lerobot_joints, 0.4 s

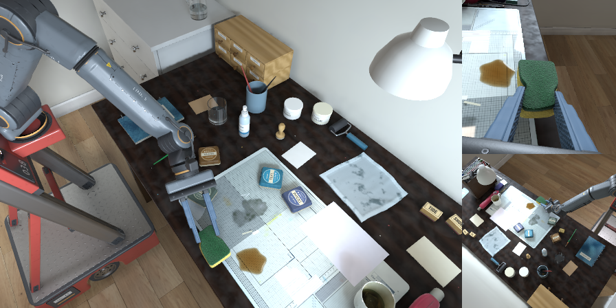R joints 54 33 106 -90 37 -55, 370 -677 73, -19 -77 -60, -97 25 0, 43. Torso joints 460. Camera 225 -997 876, 36 50 -79, 81 -59 -1
{"j1.pos": 54.5, "j2.pos": 33.4, "j3.pos": 105.7, "j4.pos": -89.7, "j5.pos": 37.5, "j6.pos": -54.9, "grip.pos": 34, "t1.pos": 460.4}

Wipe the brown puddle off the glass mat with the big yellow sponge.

{"j1.pos": 57.1, "j2.pos": 40.1, "j3.pos": 95.4, "j4.pos": -86.1, "j5.pos": 37.2, "j6.pos": -60.2, "grip.pos": 33, "t1.pos": 460.4}
